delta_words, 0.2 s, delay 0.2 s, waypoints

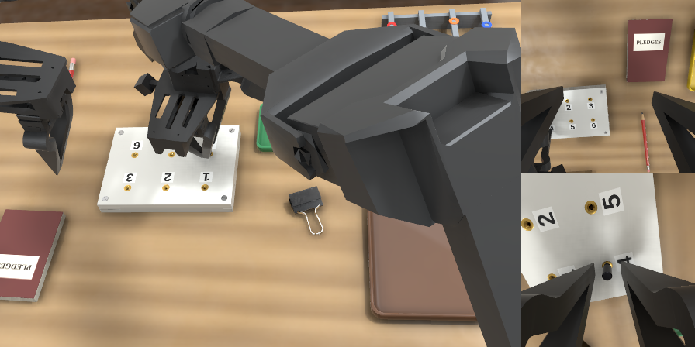R -119 558 442, 3 100 -1, 24 0 97, 20. L -256 422 336, 0 100 0, -98 0 20, 66. Camera 592, -9 81 58, 99 11 0

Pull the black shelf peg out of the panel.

R left 1 near 2 cw 24 L right 1
